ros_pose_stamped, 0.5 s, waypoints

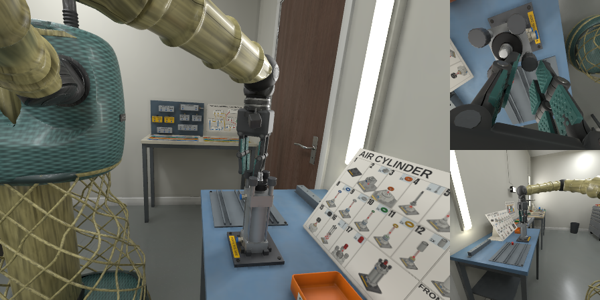R 625 -366 218, 0 0 -100, -82 57 0, 27. Base. Camera 471 -862 376, 16 96 -22, 99 -15 6
pose: {position: {x: 0.6252, y: -0.3659, z: 0.2178}, orientation: {x: -0.461, y: 0.887, z: 0.000, w: 0.001}}
gripper: {position: 0.0267}
base: {forward: 0.0000, left: 0.0000, turn_left: 0.000}

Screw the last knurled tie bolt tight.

pose: {position: {x: 0.6186, y: -0.3627, z: 0.2173}, orientation: {x: -0.625, y: 0.781, z: 0.001, w: 0.001}}
gripper: {position: 0.0257}
